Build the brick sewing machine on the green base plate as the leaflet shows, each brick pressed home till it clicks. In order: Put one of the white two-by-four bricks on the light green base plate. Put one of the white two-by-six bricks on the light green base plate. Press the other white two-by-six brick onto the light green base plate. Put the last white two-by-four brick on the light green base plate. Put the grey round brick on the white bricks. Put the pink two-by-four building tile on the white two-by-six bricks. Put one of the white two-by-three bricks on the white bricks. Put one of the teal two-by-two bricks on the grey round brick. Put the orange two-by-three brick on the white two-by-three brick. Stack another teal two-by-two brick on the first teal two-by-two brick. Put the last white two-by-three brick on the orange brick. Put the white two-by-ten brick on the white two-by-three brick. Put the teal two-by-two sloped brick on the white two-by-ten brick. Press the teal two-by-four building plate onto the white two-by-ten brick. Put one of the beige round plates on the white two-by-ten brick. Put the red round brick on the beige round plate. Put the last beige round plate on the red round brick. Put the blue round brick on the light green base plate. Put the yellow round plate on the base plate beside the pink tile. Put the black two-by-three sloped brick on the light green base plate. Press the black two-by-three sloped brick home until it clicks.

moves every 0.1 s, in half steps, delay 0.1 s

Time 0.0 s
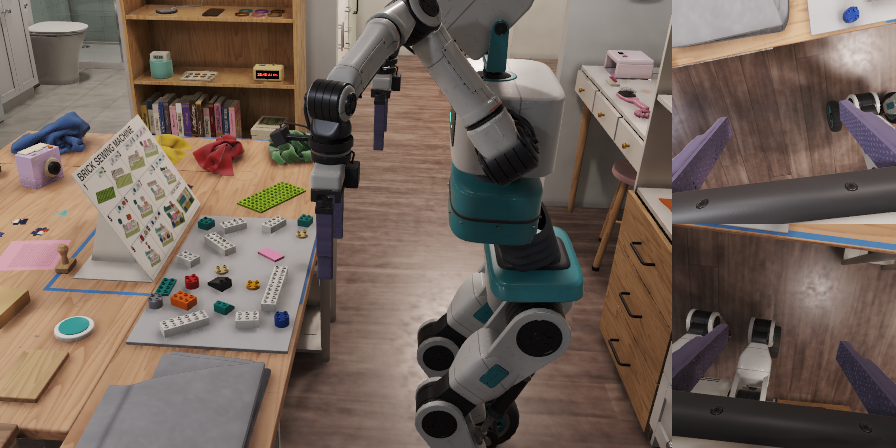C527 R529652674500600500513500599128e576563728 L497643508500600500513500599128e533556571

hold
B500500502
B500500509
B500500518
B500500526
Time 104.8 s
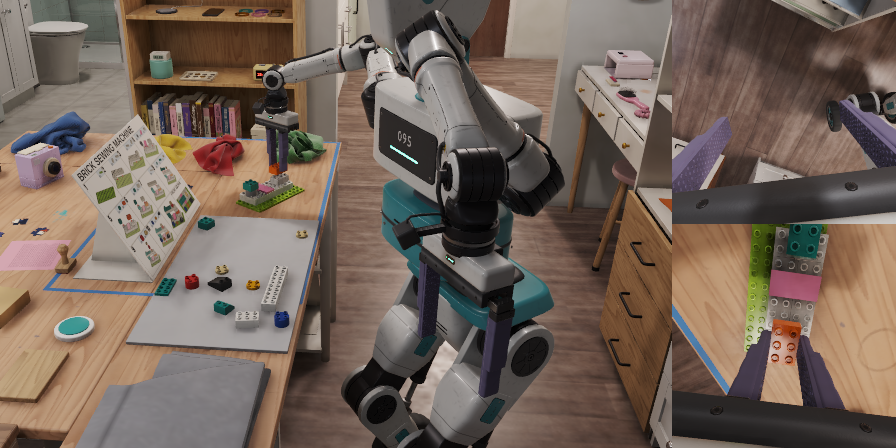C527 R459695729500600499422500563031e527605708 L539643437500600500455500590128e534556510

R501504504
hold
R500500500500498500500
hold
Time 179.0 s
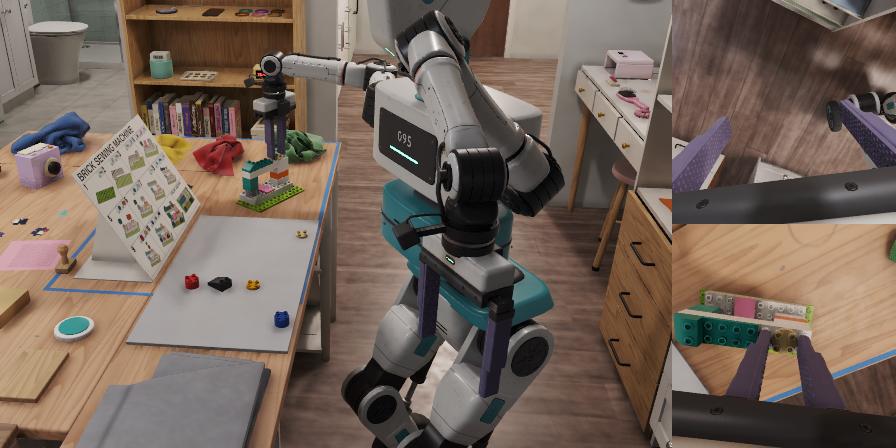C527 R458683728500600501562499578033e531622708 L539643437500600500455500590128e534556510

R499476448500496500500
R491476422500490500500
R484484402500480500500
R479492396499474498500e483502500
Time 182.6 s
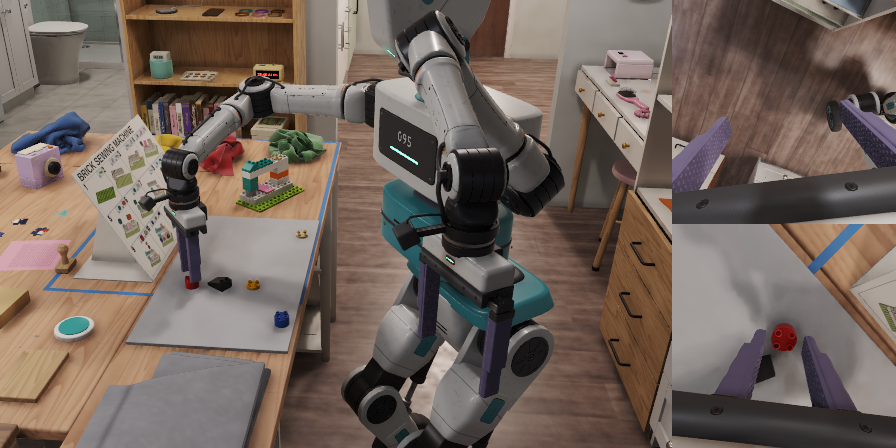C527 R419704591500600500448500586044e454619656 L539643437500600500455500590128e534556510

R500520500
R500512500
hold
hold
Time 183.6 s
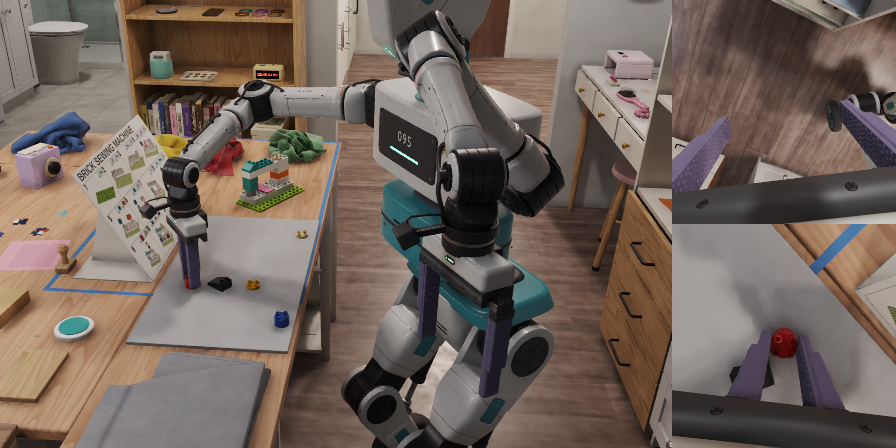C527 R419708591500600500448500586030e454621655 L539643437500600500455500590128e534556510

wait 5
R501486504
R504468515500502500500
R512452539500506500500
R519444566500510500500
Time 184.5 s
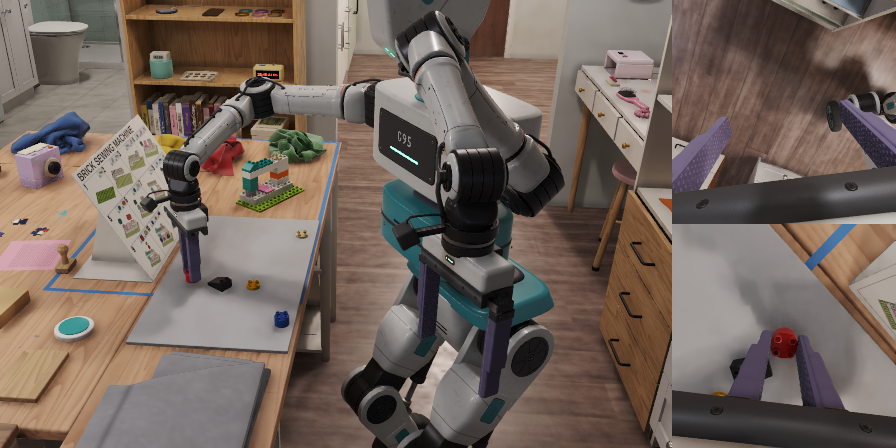C527 R420702595500600500450500587030e456618660 L539644437500600500455500590128e534556510

R524444585500518500500
R527452595500526497500
R528460599500530497500
R527464602502530499500
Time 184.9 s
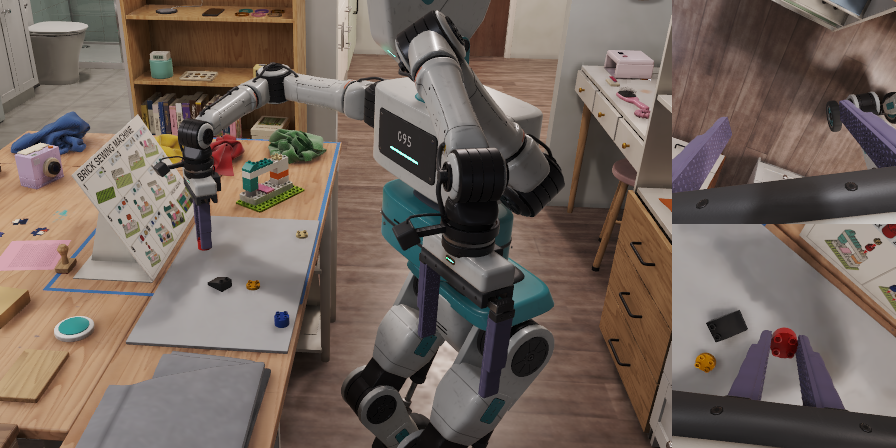C527 R425692612499600499463501593030e463616674 L539643437500600500455500590128e534556510

R528468604502528499500
R530470605502528499500
R530472605502528499500
R530476605500528497500
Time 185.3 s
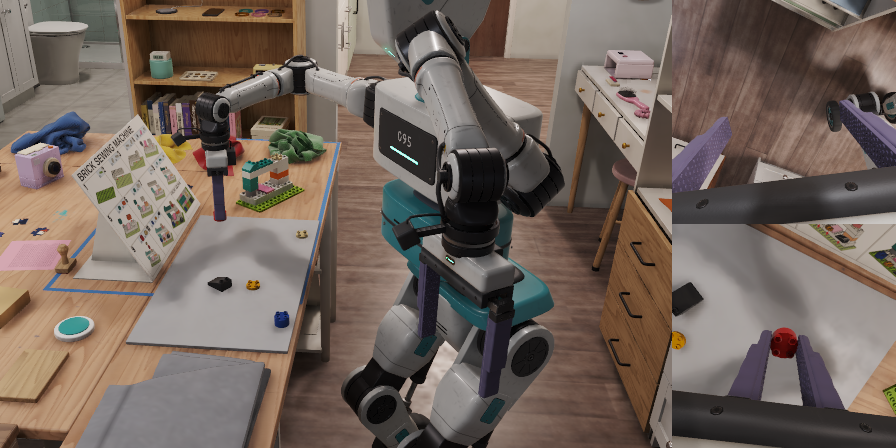C527 R432684638499600500487500599030e483615694 L539643437500600500455500590128e534556510

R530478605500528497500
R530478605502530499500
R530480605502530499500e578516534
R530482605502528499500e575520526
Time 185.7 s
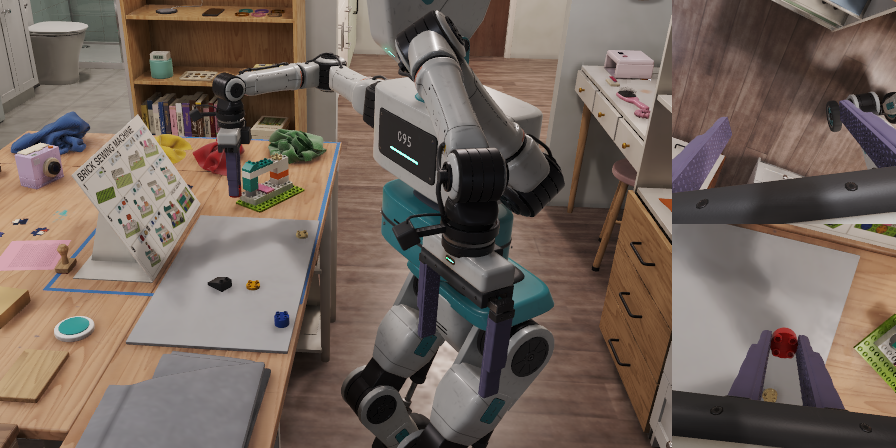C527 R439679661500600499509501600030e501617704 L539644437500600500455500590128e534556510

R530484605502528499500e571518521
R528486607502528499500e568512517
R529490608502528499500e561514511
R529490608502528499500e556512508
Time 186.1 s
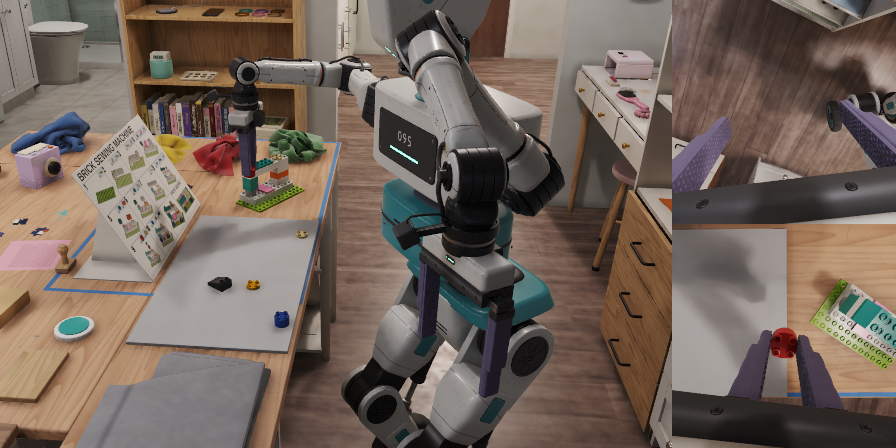C527 R445676684500600499530501595030e516621707 L539643437500600500455500590128e534555509

R531492607503528500500
R531494607503530500500
R529498608500530500500e538484504
R528502607500528500500
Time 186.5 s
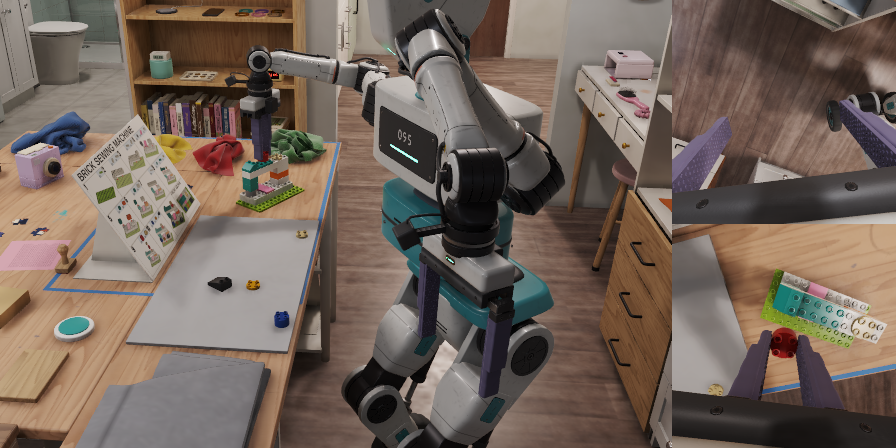C527 R451675705500600499548501588030e524622708 L539644437500600500455500590128e534555509

R527508602503524500500
R524518592503518500500
R518526564503510500500
R510526533
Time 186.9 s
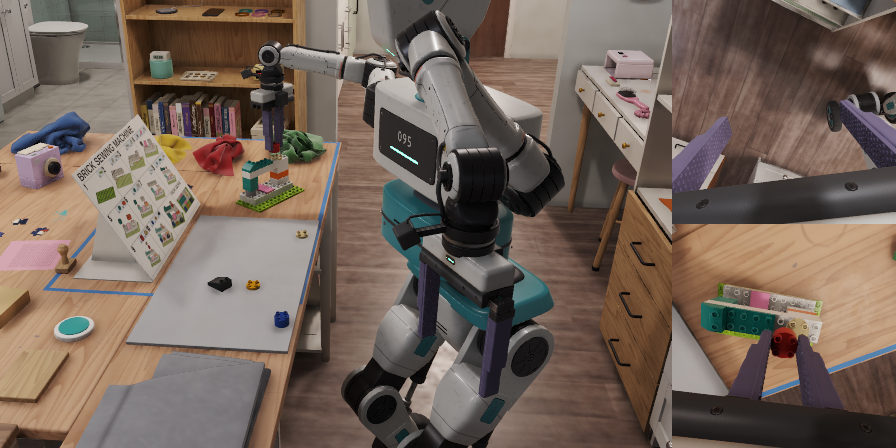C527 R458678727500600499562501579030e530620708 L539643437500600500455500590128e534556510

R501514512
R500504503
hold
hold
R499504498
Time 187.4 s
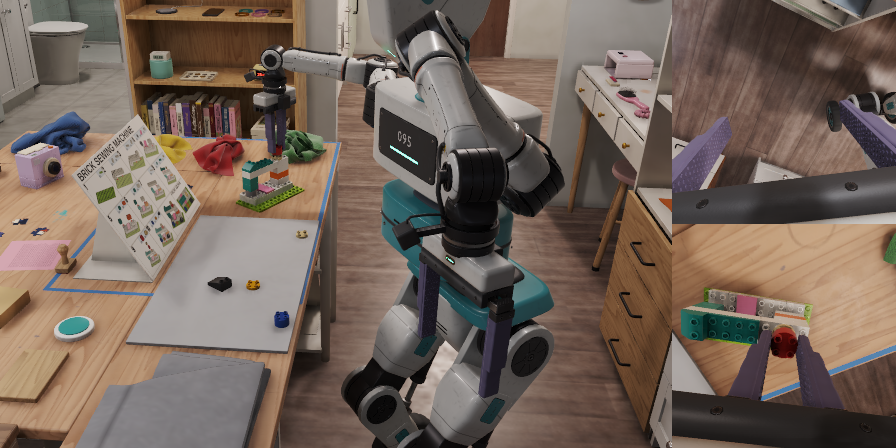C527 R458680729500600500562500579030e530620708 L539643437500600500455500590128e534556510

R499506498
R499508498
R502508499
R502510499
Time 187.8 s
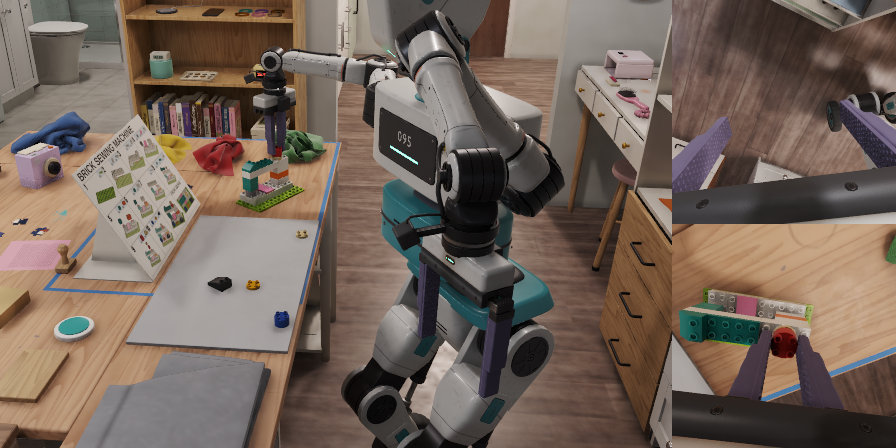C527 R458682728500600500562500579030e530620708 L539643437500600500455500590128e534556510

R500514500
R500518500
R500522500
hold
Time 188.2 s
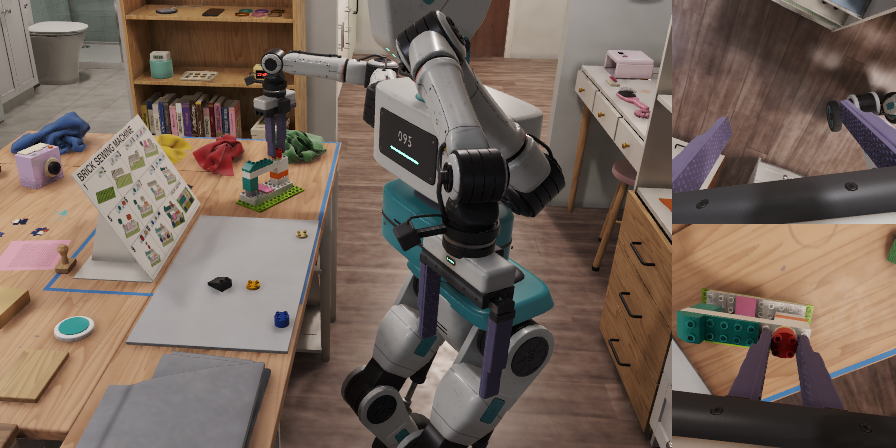C527 R458683728499600501562500579030e531620708 L539644437500600500455500590128e534556510

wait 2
R500508500
R500500500500500500510
R500498500500500500509
hold
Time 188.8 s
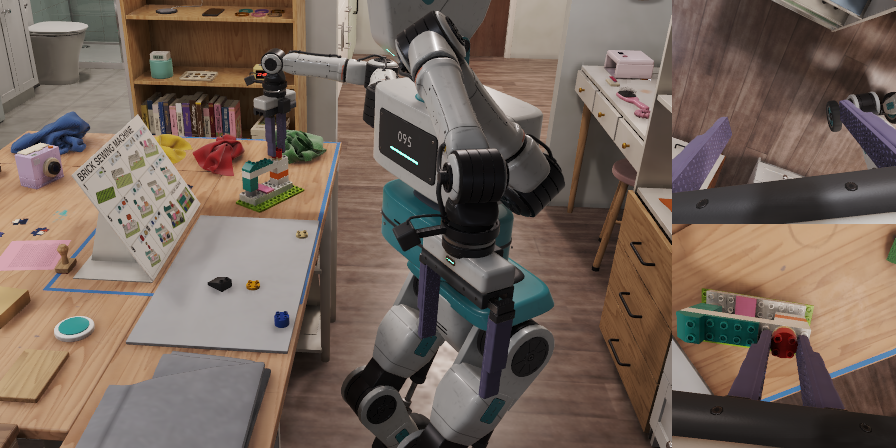C527 R458683728499600501562500579030e531620708 L539644437500600500455500590128e534556510

hold
R500498500
R500488500
R501472494
